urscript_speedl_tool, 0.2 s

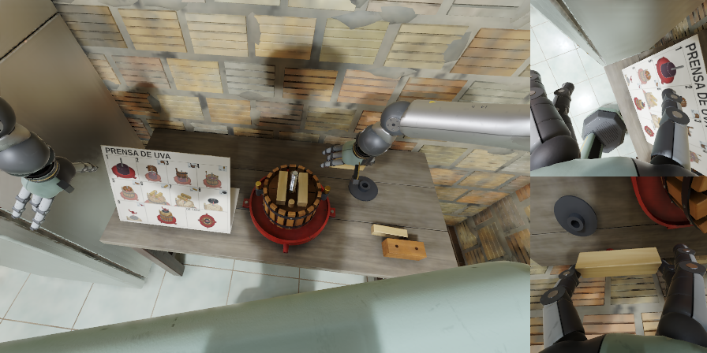R 280 669 493, 5 92 40, -99 0 12, 109, tips 0 -65 145, 23 82 144, 0 62 147, -23 79 145. L -499 536 309, -36 91 21, 51 0 86, 126, tips 0 76 145, 23 -102 129, 0 -74 146, -23 -101 130. Base. Camera 869, 0 84 54, 100 0 0

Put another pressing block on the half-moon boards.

speedl(in_tool([-0.042, 0.205, -0.118, 0.00, 0.00, 0.00]), a=5) # right
rq_move(63) # right
set_thumb([0.000, 0.000, 0.000]) # right
set_index([0.000, 0.000, 0.000]) # right
set_middle([0.000, 0.000, 0.000]) # right
set_ring([0.000, 0.000, 0.000]) # right
speedl(in_tool([0.001, -0.001, 0.001, 0.00, 0.00, 0.00]), a=5) # left
rq_move(0) # left
set_thumb([0.000, 0.000, 0.000]) # left
set_index([0.000, 0.000, 0.000]) # left
set_middle([0.000, 0.000, 0.000]) # left
set_ring([0.000, 0.000, 0.000]) # left
set_base([0.000, 0.000, 0.00])
